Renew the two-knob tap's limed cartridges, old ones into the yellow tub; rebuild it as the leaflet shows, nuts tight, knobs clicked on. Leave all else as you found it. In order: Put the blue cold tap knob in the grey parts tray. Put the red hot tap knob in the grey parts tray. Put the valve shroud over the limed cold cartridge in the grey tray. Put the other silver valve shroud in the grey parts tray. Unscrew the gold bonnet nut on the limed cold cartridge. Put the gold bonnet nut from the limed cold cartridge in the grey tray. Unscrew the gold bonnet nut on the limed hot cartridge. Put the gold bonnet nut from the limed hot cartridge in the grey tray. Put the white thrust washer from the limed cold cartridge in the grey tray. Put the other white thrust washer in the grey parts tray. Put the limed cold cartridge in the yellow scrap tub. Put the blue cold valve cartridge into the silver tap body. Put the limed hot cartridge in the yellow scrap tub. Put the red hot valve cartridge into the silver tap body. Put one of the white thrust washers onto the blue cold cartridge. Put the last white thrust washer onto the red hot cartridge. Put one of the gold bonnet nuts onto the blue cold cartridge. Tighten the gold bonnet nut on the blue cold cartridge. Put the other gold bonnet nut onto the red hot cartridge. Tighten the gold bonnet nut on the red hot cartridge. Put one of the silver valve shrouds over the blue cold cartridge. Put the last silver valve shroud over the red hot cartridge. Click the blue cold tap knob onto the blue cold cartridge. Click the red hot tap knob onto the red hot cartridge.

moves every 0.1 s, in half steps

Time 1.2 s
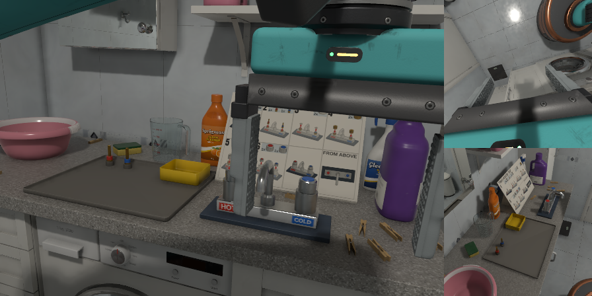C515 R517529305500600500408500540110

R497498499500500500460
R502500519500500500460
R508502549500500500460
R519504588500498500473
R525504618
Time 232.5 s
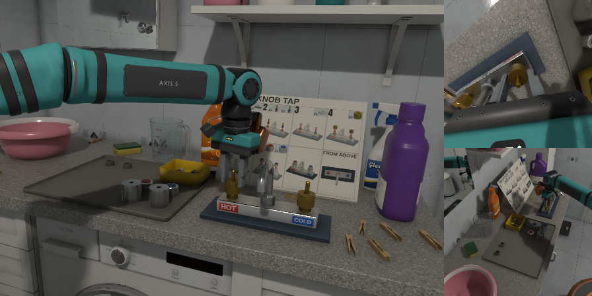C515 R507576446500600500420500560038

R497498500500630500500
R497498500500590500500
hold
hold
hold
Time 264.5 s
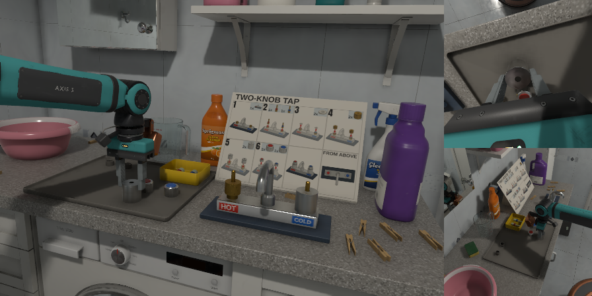C515 R441586459500600500405500532049

R499466498
R499440498
R497414499
R519404494
R557400487
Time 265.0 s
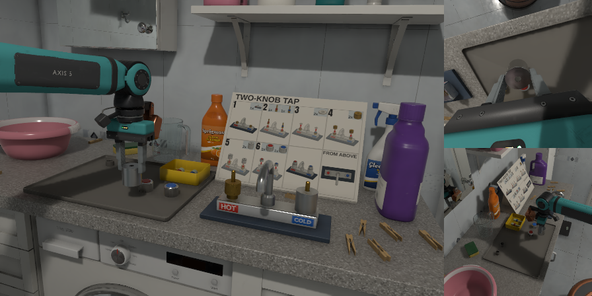C515 R443573459500600500405500532049

R601412479
R632430472
R650444468
R655454467
R659456465
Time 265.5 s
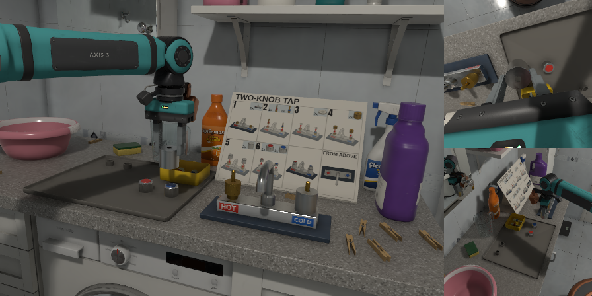C515 R470560454499600500405499532049

R659458465
R657462466
R654470467
R636486471
R604508477
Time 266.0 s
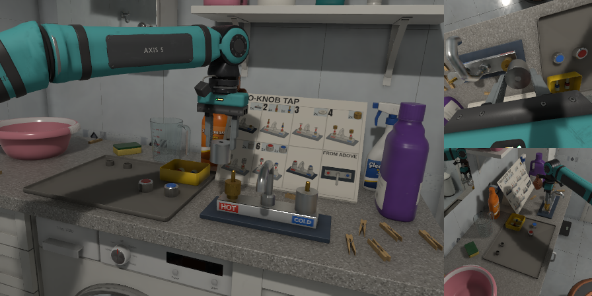C515 R498554448499600500405499532049

R566520484
hold
hold
hold
R499498498
hold
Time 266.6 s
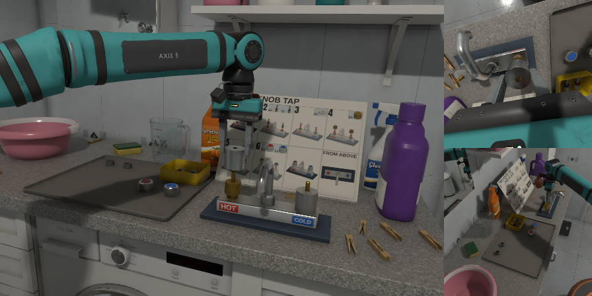C515 R507557446500600500405500532049

hold
R498502501
R496508501
R496526501
R496540501
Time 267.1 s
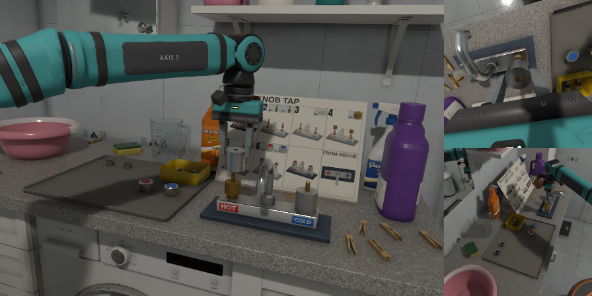C515 R507558446500600500405500532049

R496552499
R497556499
R497558499
R497558499
R497554499
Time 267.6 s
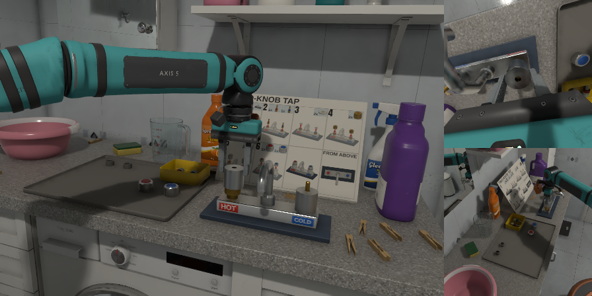C515 R507570446500600500405500532049

R497546499
R497528499
R497512499
hold
hold
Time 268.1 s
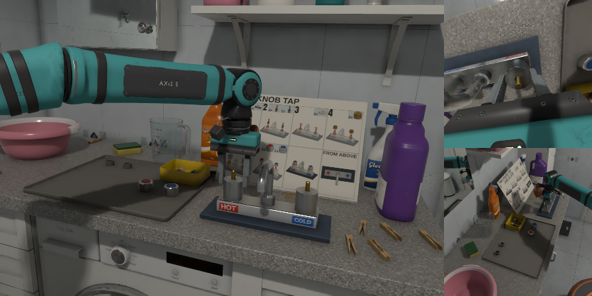C515 R507576446500600500405500532049

R497500499500500500512
hold
hold
hold
R497492499
R497478499
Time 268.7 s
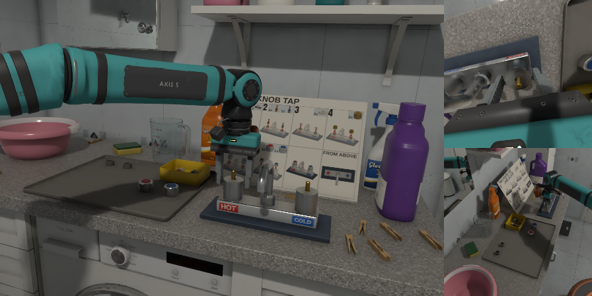C515 R507577446500600500405500532061

R497462499
R497440499
R492426503
R464426518
R429440539
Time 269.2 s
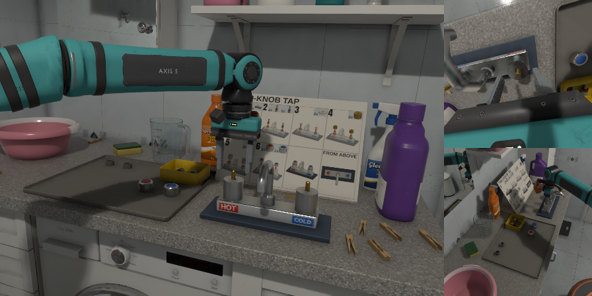C515 R507568446500600500405500532061

R395472557
R377506567
R370532571
R370548571
R373554568
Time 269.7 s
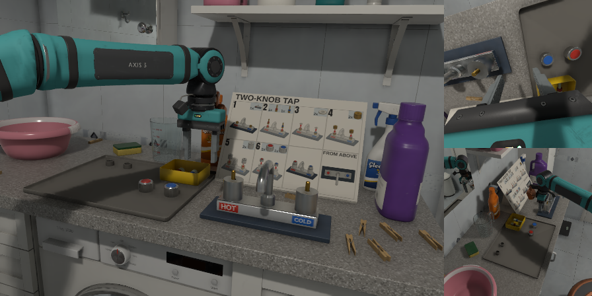C515 R483567460501600500405501532061

R384562562
R410562547
R439558531
R467540515
hold
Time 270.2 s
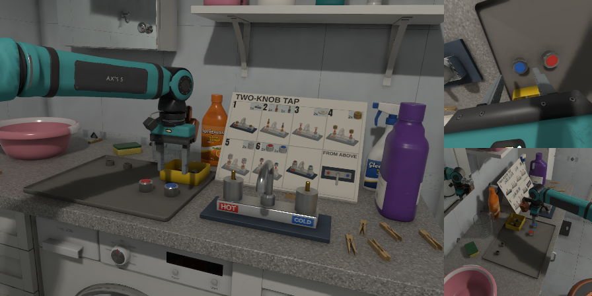C515 R466579469501600500405501532061

hold
hold
hold
R499504498
R499510498
R497526499
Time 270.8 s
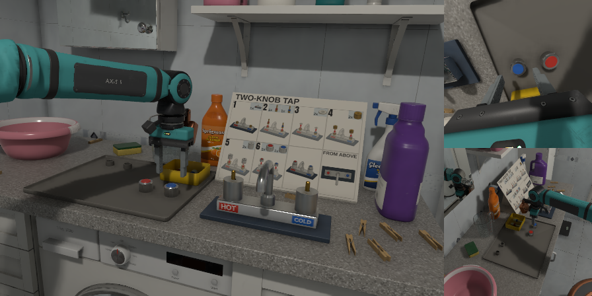C515 R466580469500600500405500532061

R497538499
R497552499
R497558499
R499554498
R497542499
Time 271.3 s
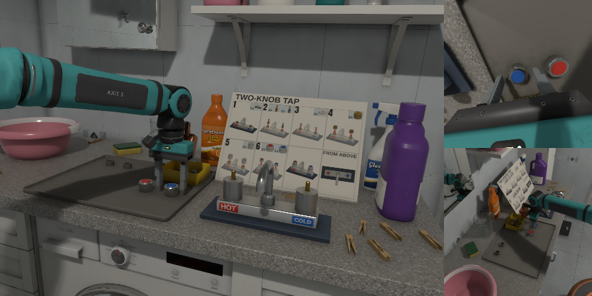C515 R466591469500600500405500532061

R497524499
hold
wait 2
R499498498
hold
R499498498500500500469
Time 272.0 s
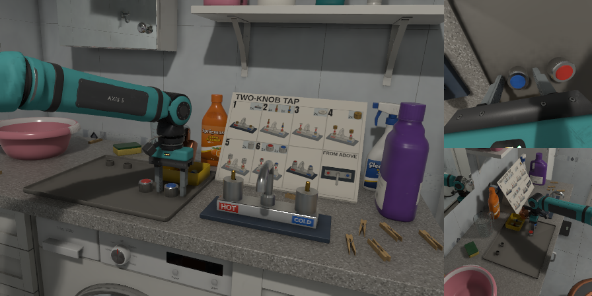C515 R466594469500600500405500532061

hold
hold
hold
R498486501
R498466501
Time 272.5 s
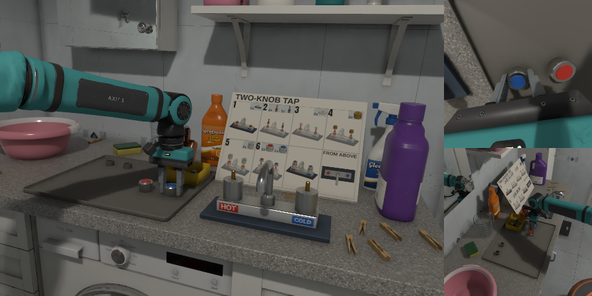C515 R466593470500600500405500532039

R497438499
R499414498
R504388494
R516366490
R540358480
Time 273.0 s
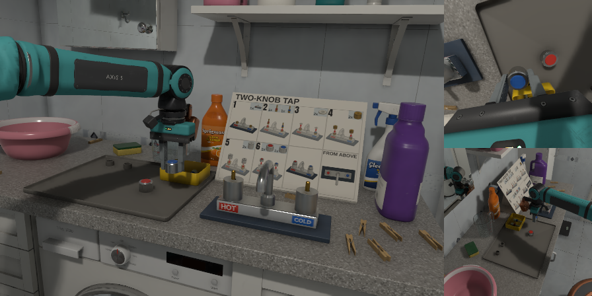C515 R467574469500600500405500532039

R571364466
R604390452
R630420440
R646446432
R653460428
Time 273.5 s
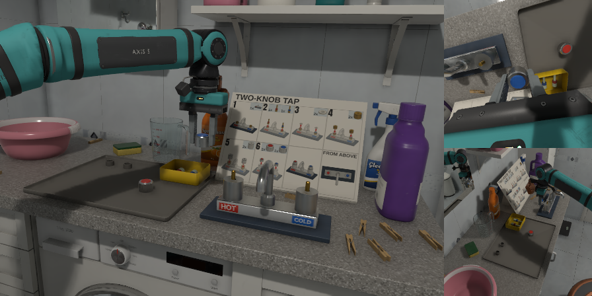C515 R487555460500600500405499532039

R655466427
R655468427
R655468427
R655468427
R657474426
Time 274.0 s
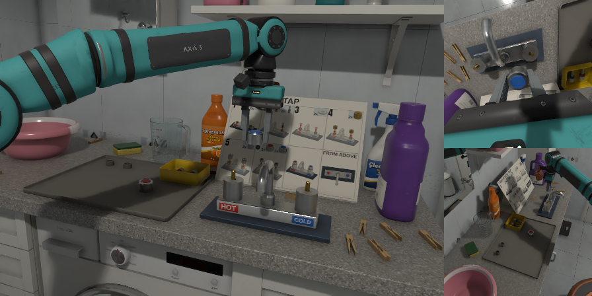C515 R522548444500600500405499532039

R654484425
R642516431
R620558443
R585588459
R549596475
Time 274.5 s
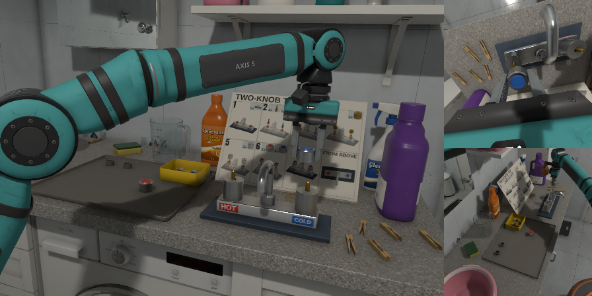C515 R547556433499600500405499532039

R519574487
R503542497
R497516499
hold
hold
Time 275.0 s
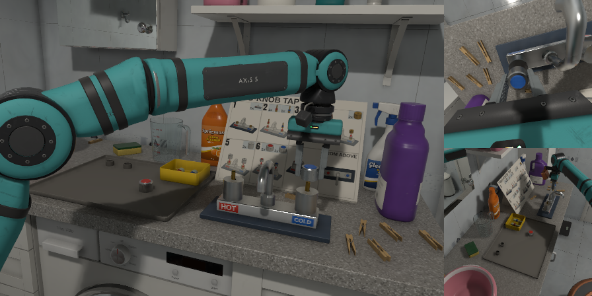C515 R549564432500600500405500532039

hold
hold
hold
R496496499
hold
R496494499
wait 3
R497502499
R496508499
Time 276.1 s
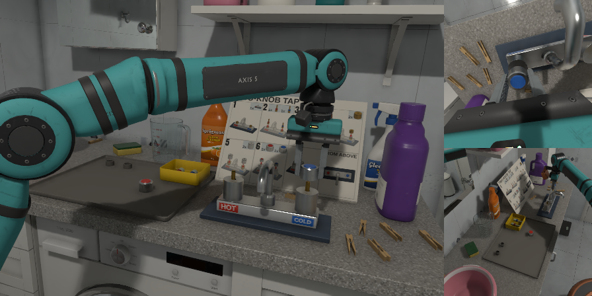C515 R549564432500600500405500532039

R496520499
R496528499
R497532499
R497532499
R497528499
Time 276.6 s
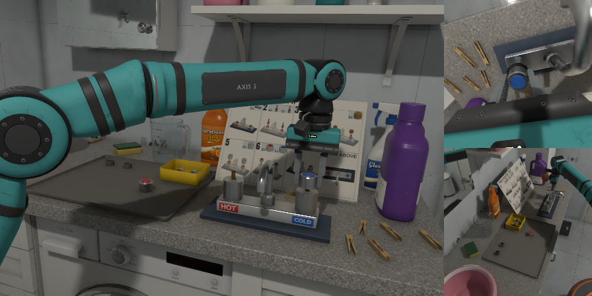C515 R549570432500600500405500532039

R497522499
R497516499
R497520499
hold
R497518499
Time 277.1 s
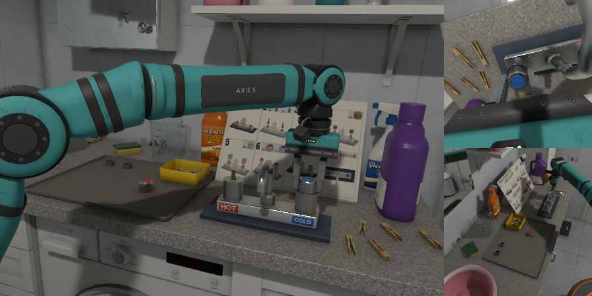C515 R549572432501600500405500532039

R497510499
R497504499
R497498499
R497494499
R497492499
hold
hold
R497496499500500500500
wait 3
R497496499500500500521
R497494499
R497492499
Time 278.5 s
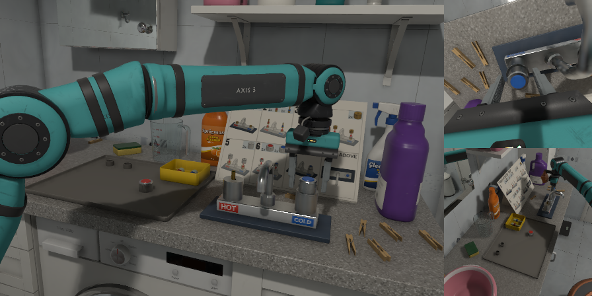C515 R549572432500600500405500532060

hold
R497492499
R497472499
R496440499
R490398501
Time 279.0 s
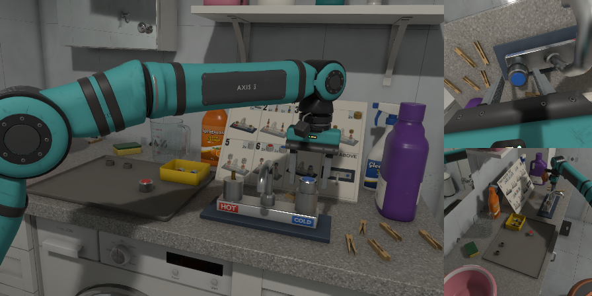C515 R549568432500600500405500532060

R481366506
R448370520
R409394537
R372444552
R351486560
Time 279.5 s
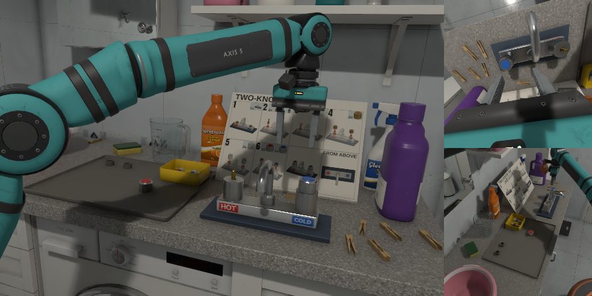C515 R537546437501600500405501532060

R345522565501500502500
R343538565
R343542565
R343542566
R343542565
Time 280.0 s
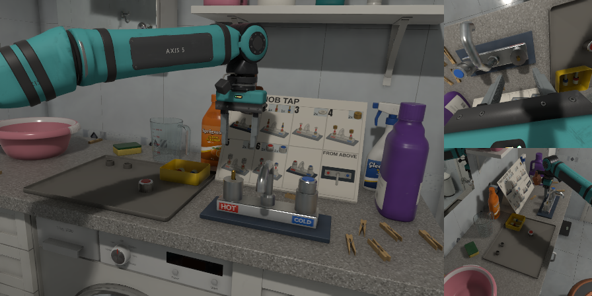C515 R509552449500600500405500532060

R343542566
R341542566
R341542566
R343544565
R343544565
